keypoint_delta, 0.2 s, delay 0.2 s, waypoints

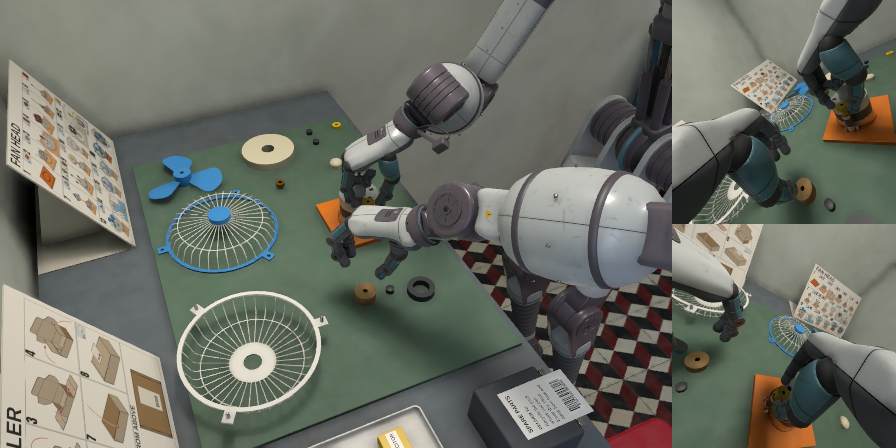R 47 736 867, -1 100 1, -100 -1 1, 15, tips 21 33 153, 23 83 155, 9 54 90. L 36 741 701, -19 98 9, 89 21 -41, 44, tips 21 -26 153, 34 -90 154, 9 -90 154. Base. Camera 844, -1 68 73, 100 2 0

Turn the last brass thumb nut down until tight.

R498500502508498511504500481t500500500i500500500m500500502 L500500501496499501504501498t500500500m500500500 B500500500
